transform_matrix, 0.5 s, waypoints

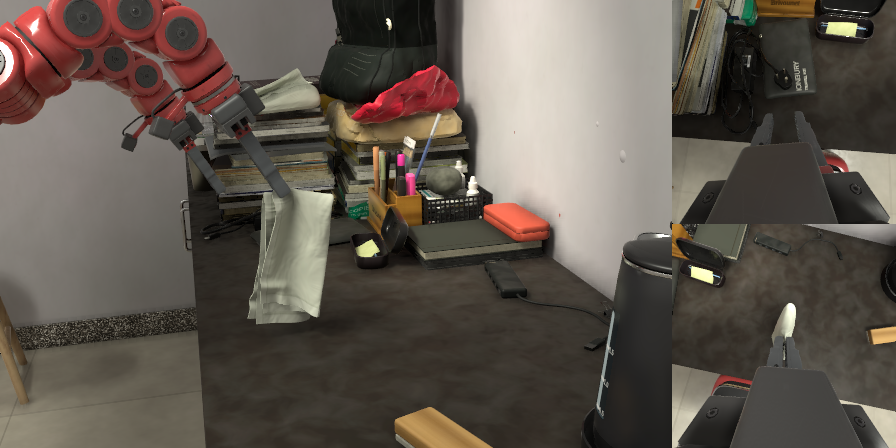R 525 -215 218, 49 7 -87, 13 -99 0, 3. L 456 224 126, 49 7 -87, 15 -99 0, 31. Camera 415 -1273 474, 16 95 -28, 98 -18 -5
right matrix: 0.862 0.135 0.490 0.525 0.118 -0.991 0.066 -0.215 0.494 0.001 -0.870 0.218; gripper: 0.003
left matrix: 0.857 0.148 0.493 0.456 0.128 -0.989 0.074 0.224 0.499 -0.001 -0.867 0.126; gripper: 0.031

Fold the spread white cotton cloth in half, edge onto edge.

right matrix: 0.856 0.149 0.495 0.517 0.131 -0.989 0.070 -0.157 0.500 0.005 -0.866 0.195; gripper: 0.006
left matrix: 0.860 0.149 0.489 0.456 0.131 -0.989 0.071 0.224 0.494 0.003 -0.870 0.126
